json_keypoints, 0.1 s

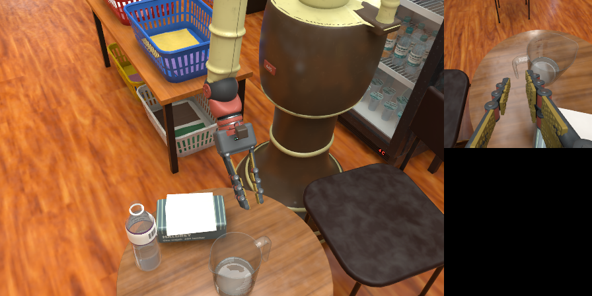R 502 370 750, 7 69 -72, 99 -14 -3, 28. Camera 859 843 1503, -36 -62 -70, -87 49 1
{"arm": {"points": [493.5, 288.1, 836.8, 478.5, 373.8, 750.8, 526.0, 367.1, 749.3]}}

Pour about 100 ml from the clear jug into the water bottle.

{"arm": {"points": [503.4, 307.8, 801.5, 481.9, 392.7, 716.0, 529.5, 391.0, 715.7]}}
